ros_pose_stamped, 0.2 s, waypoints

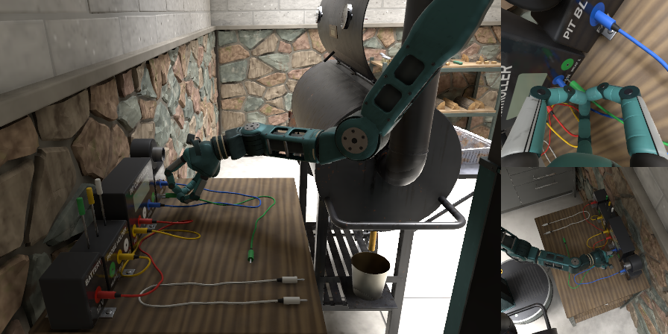R 602 -267 928, 61 0 -79, -79 1 -61, 0, tips 0 -4 134, 9 5 138, -9 5 138. Base. Camera 493 626 1354, -8 -93 -37, -100 9 -2
pose: {position: {x: 0.6019, y: -0.2671, z: 0.9280}, orientation: {x: -0.667, y: 0.672, z: -0.226, w: 0.228}}
gripper: {position: 0.0000}
thumb: {thumb_x: 0.0000, thumb_y: -0.0045, thumb_z: 0.1335}
index: {index_x: 0.0087, index_y: 0.0050, index_z: 0.1382}
middle: {middle_x: -0.0087, middle_y: 0.0050, middle_z: 0.1382}
base: {forward: 0.0000, left: 0.0000, turn_left: 0.000}

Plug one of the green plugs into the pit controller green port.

pose: {position: {x: 0.6123, y: -0.2758, z: 0.9208}, orientation: {x: -0.635, y: 0.704, z: -0.238, w: 0.213}}
gripper: {position: 0.0208}
thumb: {thumb_x: 0.0000, thumb_y: 0.0120, thumb_z: 0.1190}
index: {index_x: -0.0193, index_y: -0.0110, index_z: 0.1055}
middle: {middle_x: 0.0193, middle_y: -0.0110, middle_z: 0.1055}
